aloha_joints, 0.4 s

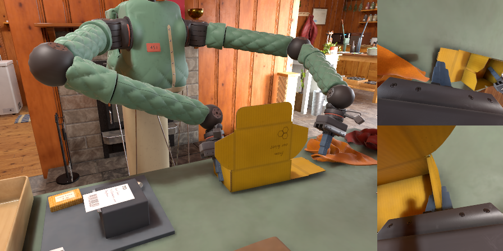R joints 83 32 -112 110 -142 73 -72, 770 -76 26, 56 -11 -82, -23 -97 -2, 9. L joints 78 52 -96 88 104 -52 17, 867 290 66, 14 -47 -87, -21 -88 43, 0. Torso joints 683. Base. Camera 1365 -545 470, -82 47 -33, 50 87 -1
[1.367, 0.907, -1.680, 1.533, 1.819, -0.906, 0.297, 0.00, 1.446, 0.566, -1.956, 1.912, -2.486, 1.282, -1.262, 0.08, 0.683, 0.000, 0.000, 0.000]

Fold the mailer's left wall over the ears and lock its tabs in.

[1.365, 0.910, -1.678, 1.533, 1.820, -0.907, 0.292, 0.00, 1.403, 0.628, -1.926, 1.942, -2.586, 1.173, -1.184, 0.00, 0.683, 0.000, 0.000, 0.001]
